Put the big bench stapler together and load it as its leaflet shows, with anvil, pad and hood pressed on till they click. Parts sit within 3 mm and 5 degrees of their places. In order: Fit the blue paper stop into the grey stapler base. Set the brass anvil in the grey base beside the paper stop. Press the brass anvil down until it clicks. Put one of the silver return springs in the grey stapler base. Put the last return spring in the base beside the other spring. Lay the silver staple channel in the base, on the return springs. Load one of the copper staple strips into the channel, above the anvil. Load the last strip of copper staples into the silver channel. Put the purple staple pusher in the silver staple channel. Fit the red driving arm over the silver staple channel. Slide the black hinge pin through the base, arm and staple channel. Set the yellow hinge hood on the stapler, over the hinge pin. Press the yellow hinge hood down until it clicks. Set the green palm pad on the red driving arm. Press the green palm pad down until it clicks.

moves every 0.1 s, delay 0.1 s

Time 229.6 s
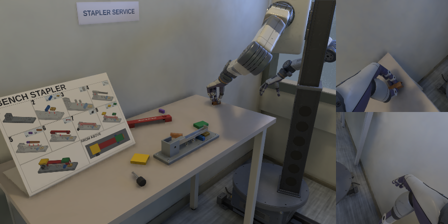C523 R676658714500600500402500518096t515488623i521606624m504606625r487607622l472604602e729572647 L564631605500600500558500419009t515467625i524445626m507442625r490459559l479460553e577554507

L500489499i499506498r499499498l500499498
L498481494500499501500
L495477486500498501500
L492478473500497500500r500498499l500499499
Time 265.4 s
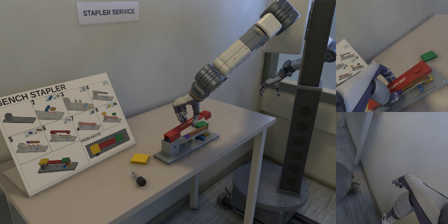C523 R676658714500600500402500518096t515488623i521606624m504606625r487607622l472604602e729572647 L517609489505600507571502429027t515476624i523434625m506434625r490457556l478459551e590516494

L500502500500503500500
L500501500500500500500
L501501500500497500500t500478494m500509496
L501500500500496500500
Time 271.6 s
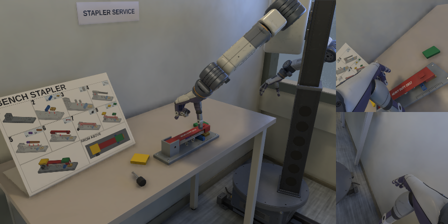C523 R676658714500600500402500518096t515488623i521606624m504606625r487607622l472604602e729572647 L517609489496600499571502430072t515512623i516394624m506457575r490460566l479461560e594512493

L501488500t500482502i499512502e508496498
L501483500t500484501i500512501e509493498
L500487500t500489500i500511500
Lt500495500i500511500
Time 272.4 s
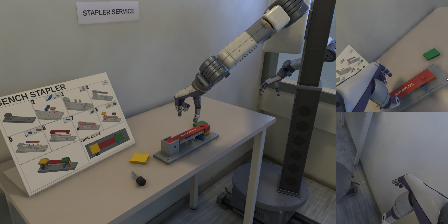C523 R676658714500600500402500518096t515488623i521606624m504606625r487607622l472604602e729572647 L517604489496600499571502430036t515486624i515415626m506456574r490460565l479461559e596510493

L493497498499499503500t500499500m500500501
L482492495499497508500t501490499i501509499m499500498r500500498l500500499
L469486491499495513500t500501500i500502500m499500500r500500499l500501500
L456478485498492518500
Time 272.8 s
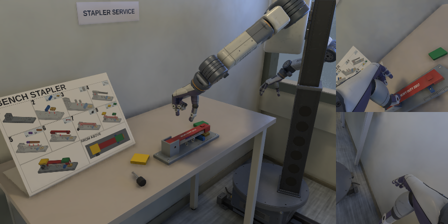C523 R676658714500600500402500518096t515488623i521606624m504606625r487607622l472604602e729572647 L512601487489599498573506432027t515481624i516422625m506456573r490460565l479460559e596511492

L447470479497488522500m500500501r500500501e493505502
L442461471496484525500
L442453462495480526500
L444445453494477527500e490509502
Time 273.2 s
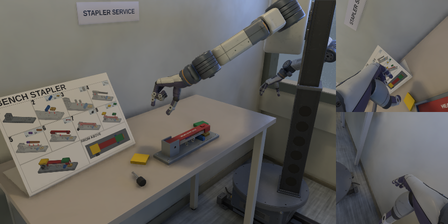C523 R676658714500600500402500518096t515488623i521606624m504606625r487607622l472604602e729572647 L489588477460591488579527445034t515487624i515419626m506456574r490460566l479461559e594513493

L452443445494473525500e489508503
L463444438496469522500e488508504
L476448435498467518500
L489456435501466513500
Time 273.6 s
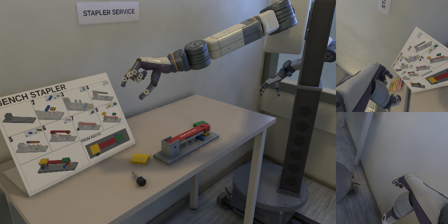C523 R676658714500600500402500518096t515488623i521606624m504606625r487607622l472604602e729572647 L470565454442573463582551474034t515487624i515419626m506456574r490460566l479461559e589517494

L499466439506467508500
L507478448510470503500
L512489459514473499500
L514499472517479496500
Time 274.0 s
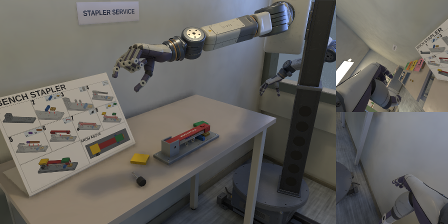C523 R676658714500600500402500518096t515488623i521606624m504606625r487607622l472604602e729572647 L471553430456573447579559516034t515487624i515419626m506456574r490460566l479461559e584520496

L513506484519484495500
L510509494520490495500
L507510503519494496500
L504508508517498497500
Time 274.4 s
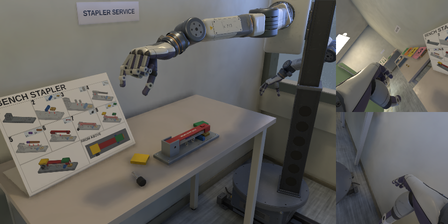C523 R676658714500600500402500518096t515488623i521606624m504606625r487607622l472604602e729572647 L477555425471588462576545546034t515487624i515419626m506456574r490460566l479461559e579522499

L502506510514500498500
L501504510511501498500
L500503508508501499500
L500501504
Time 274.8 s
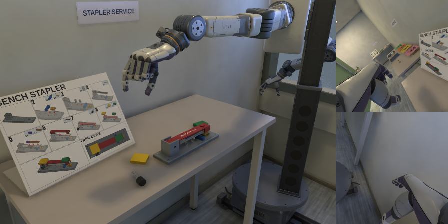C523 R676658714500600500402500518096t515488623i521606624m504606625r487607622l472604602e729572647 L478558430474594479578533554034t515487624i515419626m506456574r490460566l479461559e576522501

hold
L501500500
hold
L500500500
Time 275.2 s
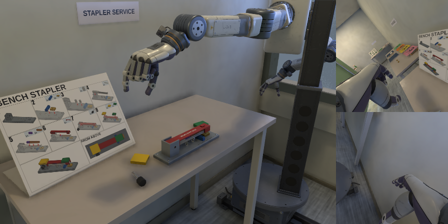C523 R676658714500600500402500518096t515488623i521606624m504606625r487607622l472604602e729572647 L478558431474595482578532554034t515487624i515419626m506456574r490460566l479461559e575522501

hold
R500502500 L500502500
R500506500e500506500 L500506500e498506501
R500511500e500511500 L500511500e498512501
R500515500e501516500 L500516500e498517501
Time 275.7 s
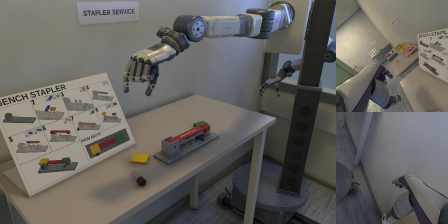C523 R676660714500600500402500518096t515488623i521606624m504606625r487607622l472604602e729573647 L478559431474595481578532554034t515487624i515419626m506456574r490460566l479461559e575523501

R500519500e500520500 L500520500e499520500
R500524500e499523500 L500524500e499522500
R500527500e499524501 L500526500e500522500
R500525500e499523501 L500525500e500522500
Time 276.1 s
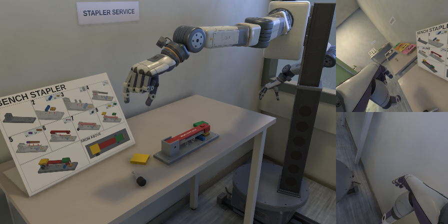C523 R676668714500600500402500518096t515488623i521606624m504606625r487607622l472604602e729581648 L478568431474595482578532554034t515487624i515419626m506456574r490460566l479461559e575531501

R500523500e500522500 L500523500e500522500
R500521500e500521500 L501522500e499522500
R500520500e500521500 L500520500e499521500
R500521500e500521500 L500521500e499521500
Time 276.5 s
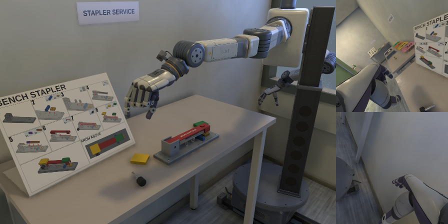C523 R676678714500600500402500518096t515488623i521606624m504606625r487607622l472604602e729590648 L478578431474595482578532554034t515487624i515419626m506456574r490460566l479461559e575540501

R500521500e500521500 L500520501e499521500
R500522500e500521500 L500522500e500521500
R500521500e500521500 L501521500e500520500
R500520500e500521500 L500520500e499521500
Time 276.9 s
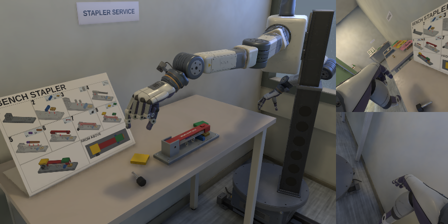C523 R676686714500600500402500518096t515488623i521606624m504606625r487607622l472604602e728599648 L478586431474595481578532554034t515487624i515419626m506456574r490460566l479461559e575549501

R500519500e501520499 L500519500e499521500
R500521500e500521500 L500521500e499521501
R500521500e500521500 L500521500e500521500
R500522500e500521500 L500522500e500521500
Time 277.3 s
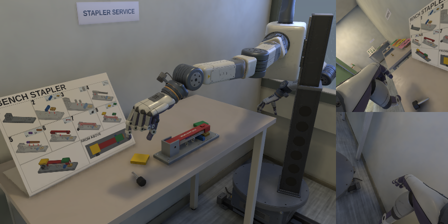C523 R676695714500600500402500518096t515488623i521606624m504606625r487607622l472604602e729608648 L478595431474595481578532554034t515487624i515419626m506456574r490460566l479461559e575557501

R500520500e501521500 L500521500e500521500
R500522500e500522500 L500521500e500522500
R500522500e500522500 L501521500e500522500
R500522500e500522500 L501522500e500522500
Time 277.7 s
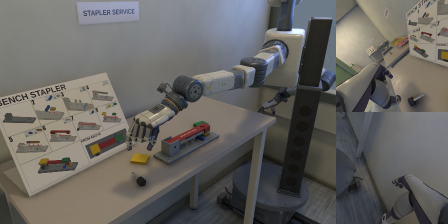C523 R676704714500600500402500518096t515488623i521606624m504606625r487607622l472604602e729617648 L477603431474595481578532554034t515487624i515419626m506456574r490460566l479461559e575566501

R500521500e500521500 L500521500e499522500
R500521500e500521500 L500521500e499521501
R500520500e500520500 L500521501e499520501
R500519500e500520500 L500520501e499519500
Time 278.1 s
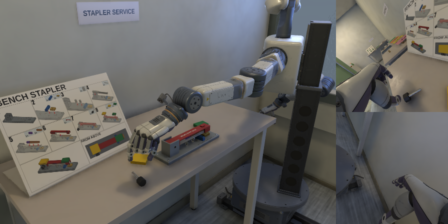C523 R676713714500600500402500518096t515488623i521606624m504606625r487607622l472604602e729625648 L478612430474595481578532554034t515487624i515419626m506456574r490460566l479461559e575575501

R500517500e501519499 L500517500e499519500
R500514500e502517498 L500513500e499519501
R500509500e502512499 L500509500e499513501
hold
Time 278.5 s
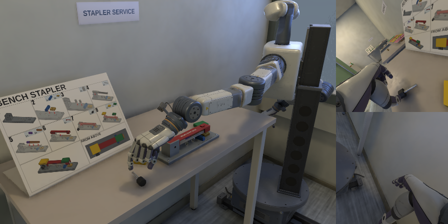C523 R676720714500600500402500518096t515488623i521606624m504606625r487607622l472604602e729633648 L478619431474595482578532554034t515487624i515419626m506456574r490460566l479461559e575583501

hold
L501500500
R500501500
hold
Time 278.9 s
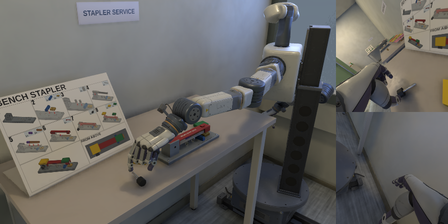C523 R676720714500600500402500518096t515488623i521606624m504606625r487607622l472604602e729634647 L478620431474595481578532554034t515487624i515419626m506456574r490460566l479461559e575584501

Lt500498500i500501500
L500503500t500494500i500505500
L500506500501500499500
L500511500t500495500i500505500
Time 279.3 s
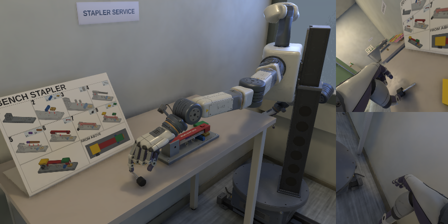C523 R676720714500600500402500518096t515488623i521606624m504606625r487607622l472604602e729634647 L478621431474595481578532554029t515484624i515422626m506456574r490460566l479461559e576584501

L500515500t500496500i500506500
L500517499t500496500i500506500
L500516500t500496500i500506500
L500513501t500496500i500506500
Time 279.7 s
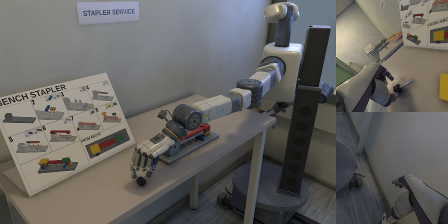C523 R676720714500600500402500518096t515488623i521606624m504606625r487607622l472604602e729634647 L478627430474595482578531555021t515479625i515429626m506456574r490460566l479461559e574586501

L500509500t500496500i500506500
L500506500t500496500i500506500
L500505501t500495500i500506500
L500503500t500495500i500502500
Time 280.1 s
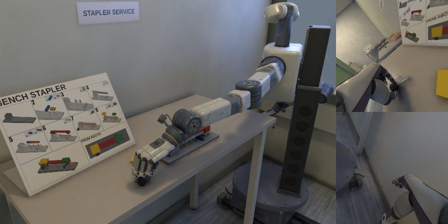C523 R676720714500600500402500518096t515488623i521606624m504606625r487607622l472604602e729634647 L478630431474595482578531554013t515474625i515435626m506456574r490460566l479461559e574587502

Lt500499500i500504499
Lt500496498i501509497m500500499r500500499
Lt501491497i502513496m500500497r500500497l501500498
Lt501487496i502515495
Lt501487497i502514496m500500497r500500497l501499497
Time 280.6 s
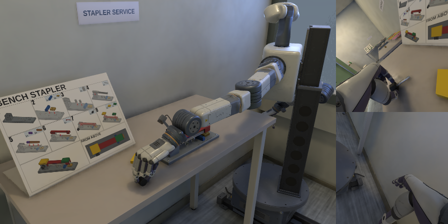C523 R676721714500600500402500518096t515488623i521606624m504606625r487607622l472604602e729634647 L478631431474595482578531555011t515472624i516437625m506456573r490460565l479461559e574587502

Lm500500497r500500497
Lm500500497r500500497l501500497
Lm500500497r500500497l500500498
L500500500
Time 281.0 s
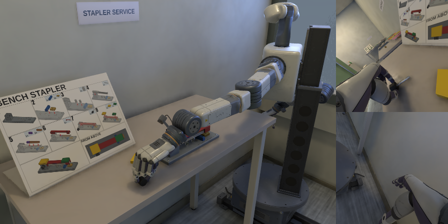C523 R676721714500600500402500518096t515488623i521606624m504606625r487607622l472604602e729634647 L478631431474595482578531555010t515472624i515438626m506456569r490460561l479461556e574587502

L500496500m500500497r500500497l500500498
L501489500
L506480501500499500500m500500497r499499498l500499498
L514474501500498500500t501487497m500500497
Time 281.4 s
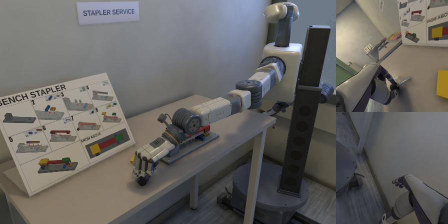C523 R676720714500600500402500518096t515488623i521606624m504606625r487607622l472604602e729634647 L478629431474595482578531554007t515470624i516441625m506456566r491460558l479461553e575586501

L528475501499497500500t500496499m500499498
L540481504500496500500t500497499i500503499r500498499l500499499
L545487508500496500500t499503502i499495503m500501511r500501509l500501508
L530493508
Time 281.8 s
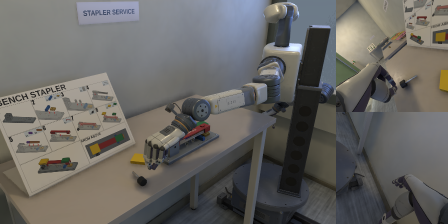C523 R676720714500600500402500518096t515488623i521606624m504606625r487607622l472604602e729634647 L488619431475595480576532557000t516461622i517449622m506455563r490459557l478459552e591577494

Lt499501502i499498502
Lt500497501i500503501
hold
Lt500495500i501504499
